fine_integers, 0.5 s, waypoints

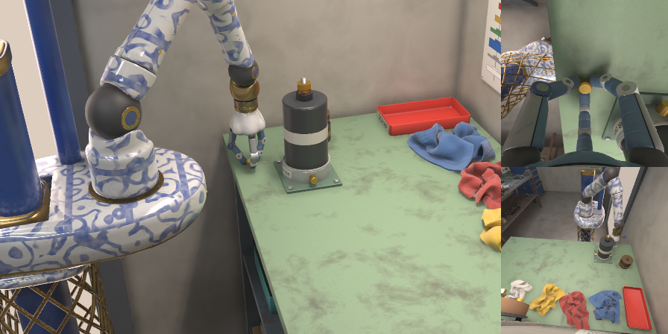R 373 277 15, 0 1 -100, 90 -44 0, 20, tips 0 -17 147, 16 9 147, -16 10 147. Base. Camera 115 -1350 926, 14 86 -49, 98 -19 -7
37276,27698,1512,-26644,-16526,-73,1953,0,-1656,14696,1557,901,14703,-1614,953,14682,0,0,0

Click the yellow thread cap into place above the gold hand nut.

37232,27691,1450,-26825,-16371,-55,126,0,-382,14043,-86,-51,13765,68,-22,13755,-2,11,1
